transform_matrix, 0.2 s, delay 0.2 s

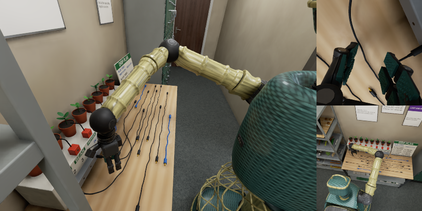R 729 151 101, 1 0 -100, 67 -74 0, 50. Base. Camera 488 494 652, 13 -82 -55, -98 -17 3
matrix: 0.739 0.674 0.009 0.729 0.674 -0.739 0.003 0.151 0.009 0.004 -1.000 0.101; gripper: 0.050
base: 0.000 0.000 0.000

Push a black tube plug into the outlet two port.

matrix: 0.323 0.947 -0.001 0.691 0.947 -0.323 0.000 0.062 0.000 -0.001 -1.000 0.098; gripper: 0.061
